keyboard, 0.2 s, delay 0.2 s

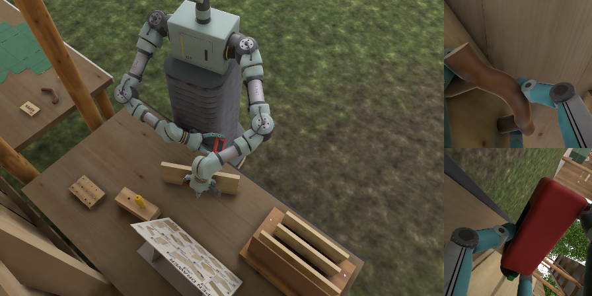R -4 1314 785, 89 43 -13, 41 -90 -14, 76, tips 0 -9 144, 58 39 150, -44 40 151. L -79 1302 565, -13 99 2, -10 1 -99, 77, tips 0 3 144, 56 -26 147, -64 -40 147. Base. Camera 2141, 2 86 52, 100 -2 0

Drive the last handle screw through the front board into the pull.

R> x15 L> x15
